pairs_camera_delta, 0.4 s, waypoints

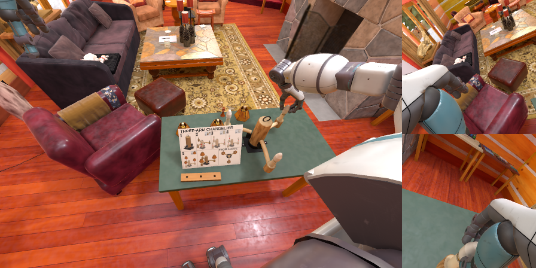R 496 -149 925, -1 61 79, 96 23 -17, 22, tips 21 37 153, 34 79 154, 9 81 154. L -411 -240 394, 0 59 81, 41 74 -54, 119, tips 22 14 152, 30 -130 154, 6 -130 154. Base. Camera 1511, 0 -59 -81

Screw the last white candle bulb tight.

R: position x=+2 y=+0 z=+1 rotation rx=-0.3 ry=+16.6 rz=+21.4 grip=-17 thumb thumb_x=+1 thumb_y=+11 thumb_z=-3 index index_x=+0 index_y=-4 index_z=+0 middle middle_x=+0 middle_y=-5 middle_z=-1 | L: position x=+0 y=+0 z=+0 | base forward=+0 left=+0 turn_left=+0.0
